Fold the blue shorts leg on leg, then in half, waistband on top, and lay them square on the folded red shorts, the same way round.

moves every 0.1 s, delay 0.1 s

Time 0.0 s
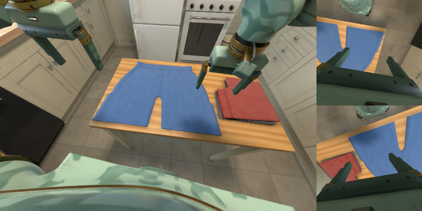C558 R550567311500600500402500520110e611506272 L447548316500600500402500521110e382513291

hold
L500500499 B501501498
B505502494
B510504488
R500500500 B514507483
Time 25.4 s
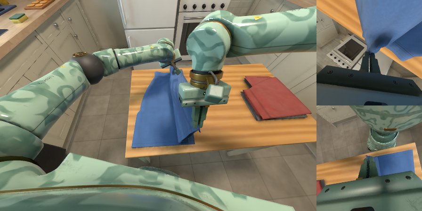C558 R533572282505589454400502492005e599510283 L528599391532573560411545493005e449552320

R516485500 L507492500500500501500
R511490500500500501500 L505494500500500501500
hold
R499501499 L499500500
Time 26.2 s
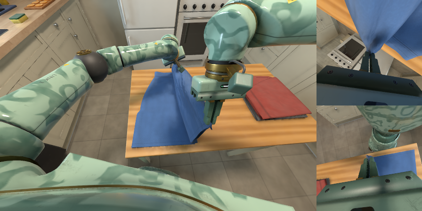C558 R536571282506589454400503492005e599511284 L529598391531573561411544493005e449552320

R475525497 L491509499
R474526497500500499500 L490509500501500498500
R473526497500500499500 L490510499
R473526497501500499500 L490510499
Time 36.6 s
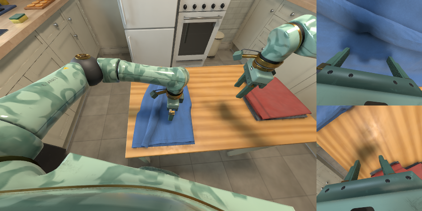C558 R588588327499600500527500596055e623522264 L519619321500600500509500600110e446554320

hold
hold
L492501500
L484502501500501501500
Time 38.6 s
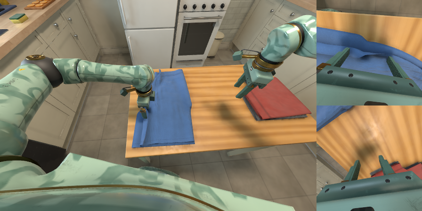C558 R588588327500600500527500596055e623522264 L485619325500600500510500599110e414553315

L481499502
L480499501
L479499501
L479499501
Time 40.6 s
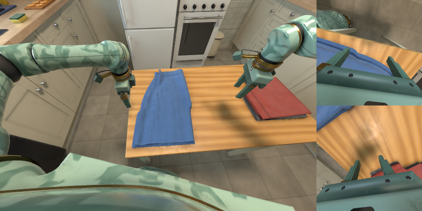C558 R588588327500600500527500596055e624522264 L467603331500600500492500600110e399541309

B507471533
R502500500500500500500 B511458548
R502500500 L502499500 B514449558
B516445562
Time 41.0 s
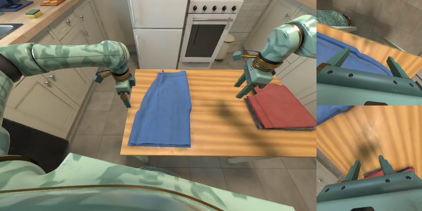C558 R588588327500600500527500596055e623522265 L467603331500600500492500600110e398541309

B515448559
B512456550
B508468536
B504483520
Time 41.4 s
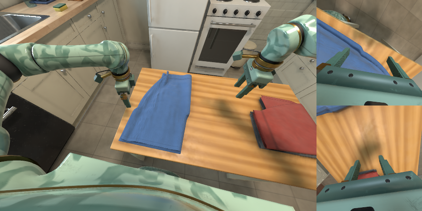C558 R588588327500600500527500596055e623522264 L467603331500600500492500600110e398541309

hold
hold
hold
hold
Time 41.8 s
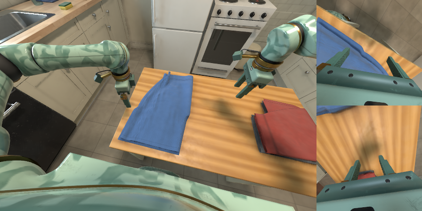C558 R588588327500600500527500596055e623522265 L467603331500600500492500600110e399541309

hold
hold
hold
hold
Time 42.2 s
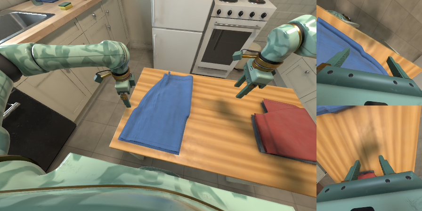C558 R588588327500600500527500596055e623522264 L467603331500600500492500600110e398541309

R496500500500500502500
R490501501500501504500
R484501502501502507500e499502502
R479501504501503510500e499502502
R472500505501504514500e498505504
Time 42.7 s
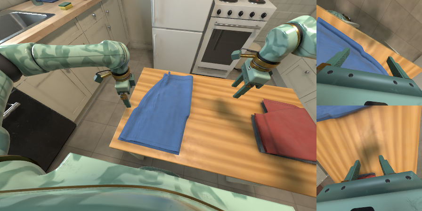C558 R583589328492600501529502596055e623523265 L467603331500600500492500600110e398541309

R466499506501505517500e498506504
R461496508501507519500e497505505
R457493510500509522500e498508504
R453489513500511525500e498510504
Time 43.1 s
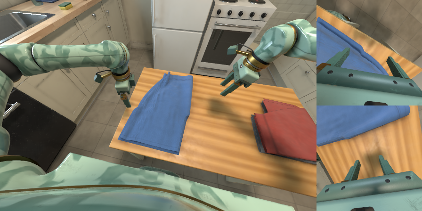C558 R566588332464593504537511592055e622525268 L467603331500600500492500600110e398541309

R451484516499513528500e497510505
R451478519498516530500e496511506
R453473523496520532500e497513505
R457468528495523533500e496514506
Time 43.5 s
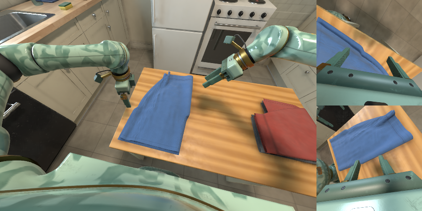C558 R548581339434574511547529584055e620530270 L467603331500600500492500600110e398541309

R465465533492525534500e496515505
R474462538490527535500e495515506
R484464543487530536500e495516505
R495469546484531536500e495518505
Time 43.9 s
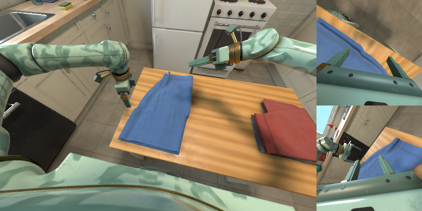C558 R534566354414539533551563558055e617535273 L467603331500600500492500600110e398541309

R507475548481533536500e495518504
R517486548478533535500e494519504
R525497545475533533500
R531511540473533531500
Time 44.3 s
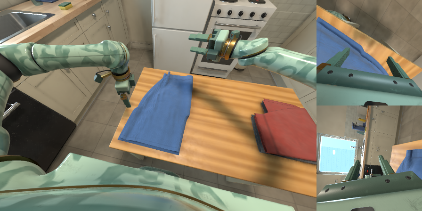C558 R538558374425511565526595514055e615542275 L467603331500600500492500600110e398541309

R533523535471532530500
R533535527469530529500e493519502
R531544517467529527500e493518501
R527551507466526525500e494518501
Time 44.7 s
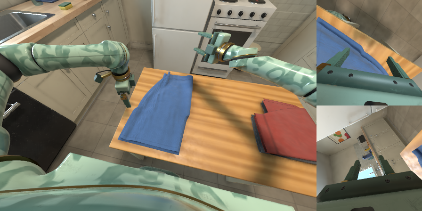C558 R552569387454519587479593469055e612550276 L467603331500600500492500600110e398541309

R521553498467524523500e494517501
R514552492468521521500e493514502
R506544488470518518500e491509504
R499534486472516515500e490504506
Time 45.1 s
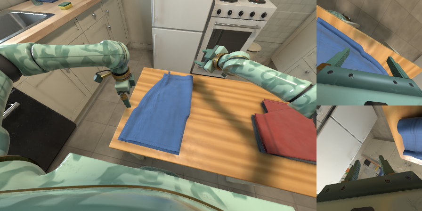C558 R559591386471548583438557445055e609556277 L467603331500600500492500600110e398541309

R495525486474514513500e489501508
R492519486476512511500e489500509
R490516485479509510500
R489512485482507508500
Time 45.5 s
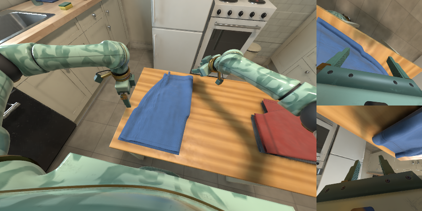C558 R557602380474571566420522444055e604556280 L467603331500600500492500600110e398541309

R490508486485505506500
R491505488488504505500
R494503491491503504500
R496502494495502502500
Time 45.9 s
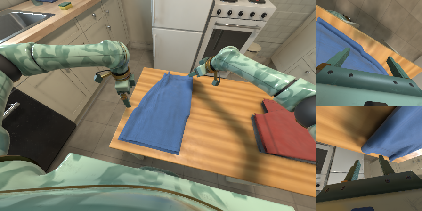C558 R553605375471580552415503448055e602555282 L467603331500600500492500600110e398541309

R498500497498500501500
hold
hold
hold
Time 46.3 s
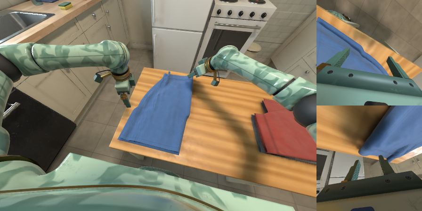C558 R552606374470582549414500449055e602555282 L467603331500600500492500600110e398541309

L511495515501496496460
L522492530502493492460
R500500500 L528491536503492490460
L529493535503492489477
